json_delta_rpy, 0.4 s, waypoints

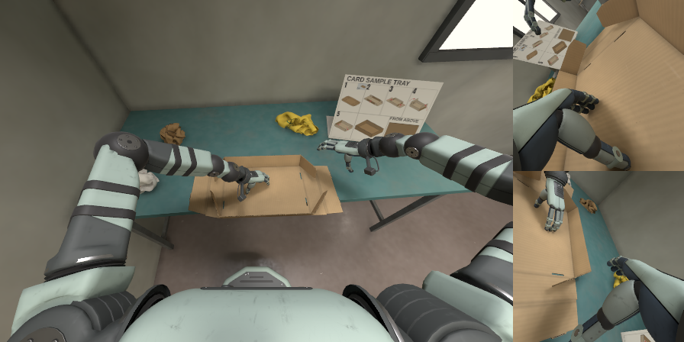R 540 -298 940, 9 10 -99, 65 74 14, 81, tips 14 -31 90, 18 110 90, 3 111 91, -10 111 88. L 494 -5 813, 3 -3 -100, -46 89 -4, 81, tips 12 11 103, 18 -89 104, 3 -89 105, -11 -90 102. Base. Head 0 55. Camera 121 0 1466, 58 0 -82, 0 -100 0

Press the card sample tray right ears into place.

{"right": {"position": {"x": 17.3, "y": -21.8, "z": -49.2}, "rotation": {"roll": -5.3, "pitch": 5.2, "yaw": 3.5}, "thumb": {"thumb_x": -1.9, "thumb_y": 0.1, "thumb_z": -0.9}, "index": {"index_x": -0.3, "index_y": -0.1, "index_z": 0.3}, "middle": {"middle_x": 0.4, "middle_y": 0.7, "middle_z": -0.1}, "ring": {"ring_x": 0.1, "ring_y": -0.2, "ring_z": -0.2}}, "left": {"position": {"x": -1.1, "y": 2.3, "z": -13.7}, "rotation": {"roll": 1.4, "pitch": 1.3, "yaw": 0.1}, "thumb": {"thumb_x": 2.0, "thumb_y": -6.5, "thumb_z": 1.0}, "index": {"index_x": 0.0, "index_y": -0.7, "index_z": 0.2}, "middle": {"middle_x": -1.9, "middle_y": -7.6, "middle_z": -0.8}}, "base": {"forward": 0.0, "left": 0.2, "turn_left": 0.0}}
